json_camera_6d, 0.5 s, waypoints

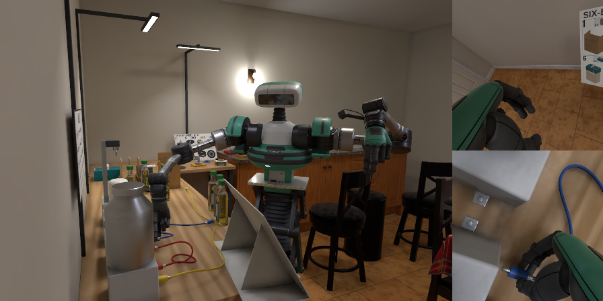R -269 331 1134, 13 81 -57, -12 58 80, 10, tips 15 34 124, 24 59 125, 6 59 124, -10 43 56, -22 42 51. L 453 58 943, -1 99 15, 33 -14 93, 32, tips 15 -23 124, 24 -70 125, 6 -70 125, -10 -40 66, -22 -40 60. Base. Camera 547, 1 -99 -15
{"right": {"position": [-0.269, 0.331, 1.134], "rotation": [-0.984, 0.033, -0.174, -0.123, 0.582, 0.804], "gripper": 0.010, "thumb": [0.015, 0.034, 0.124], "index": [0.024, 0.059, 0.125], "middle": [0.006, 0.059, 0.124], "ring": [-0.010, 0.043, 0.056], "little": [-0.022, 0.042, 0.051]}, "left": {"position": [0.453, 0.058, 0.943], "rotation": [-0.942, -0.060, 0.329, 0.335, -0.136, 0.932], "gripper": 0.032, "thumb": [0.015, -0.023, 0.124], "index": [0.024, -0.070, 0.125], "middle": [0.006, -0.070, 0.125], "ring": [-0.010, -0.040, 0.066], "little": [-0.022, -0.040, 0.060]}, "base": [0.000, 0.000, 0.000]}

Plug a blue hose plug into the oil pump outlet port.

{"right": {"position": [-0.249, 0.328, 1.143], "rotation": [-0.984, 0.035, -0.175, -0.122, 0.583, 0.803], "gripper": 0.000, "thumb": [0.019, 0.053, 0.117], "index": [0.021, 0.046, 0.120], "middle": [0.006, 0.052, 0.121], "ring": [-0.010, 0.043, 0.056], "little": [-0.021, 0.041, 0.052]}, "left": {"position": [0.454, 0.058, 0.943], "rotation": [-0.942, -0.060, 0.329, 0.335, -0.135, 0.933], "gripper": 0.032, "thumb": [0.015, -0.023, 0.124], "index": [0.024, -0.070, 0.125], "middle": [0.006, -0.070, 0.125], "ring": [-0.010, -0.040, 0.066], "little": [-0.021, -0.040, 0.060]}, "base": [0.000, 0.000, 0.000]}
